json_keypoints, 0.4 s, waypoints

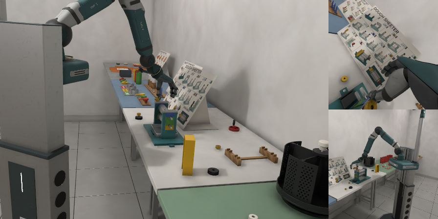R 538 -291 1026, 9 -6 -99, 83 -54 10, 61, tips 22 10 125, 22 86 125, 4 86 125. Base. Camera -944 -891 1389, 89 36 -26, 39 -92 6
{"arm": {"points": [527.8, -284.2, 1145.7, 504.3, -269.0, 1022.2, 572.0, -312.9, 1030.5], "thumb": [21.6, 10.2, 124.7], "index": [21.6, 86.1, 125.2], "middle": [4.2, 86.5, 125.3]}, "base": [0.0, 0.0, 0.000]}

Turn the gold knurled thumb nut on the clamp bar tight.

{"arm": {"points": [500.0, -284.4, 1145.9, 476.1, -268.1, 1022.3, 544.1, -314.8, 1030.8], "thumb": [14.5, 7.7, 124.4], "index": [21.9, 85.8, 125.6], "middle": [3.7, 86.5, 125.2]}, "base": [-0.1, 0.0, 0.000]}
